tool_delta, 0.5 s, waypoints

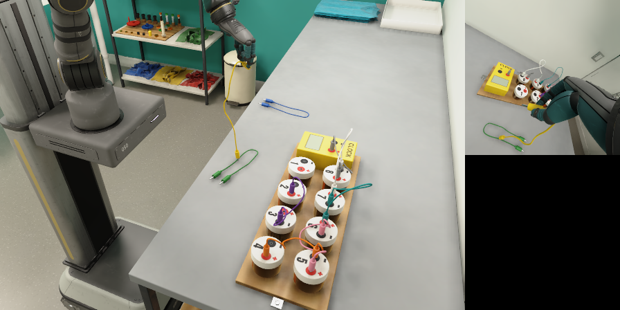R 29 411 881, 8 100 6, 66 -1 -75, 1, tips 14 31 104, 14 50 106, 6 38 53. Base. Camera 730, -1 63 78, 100 1 0

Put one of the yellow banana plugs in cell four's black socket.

R440536438500470490499t502516494i502484494m500500500 B500500500
